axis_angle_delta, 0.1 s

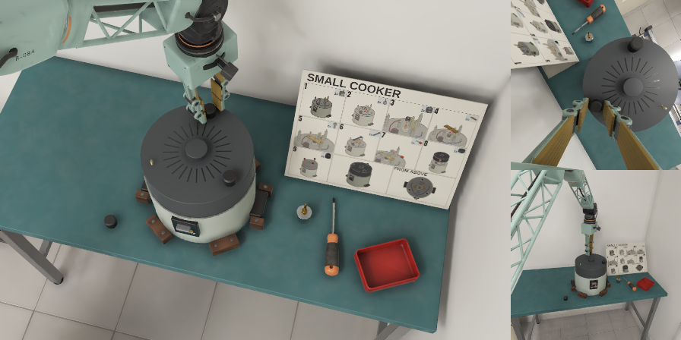R 828 -414 1014, 0 0 -100, -81 59 0, 39. Base. Camera 168 -679 2141, 43 10 -90, 24 -97 0

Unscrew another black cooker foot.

position: 0.0 0.0 0.0; rotation: -0.04 -0.09 1.00 0.3; gripper: 0.0
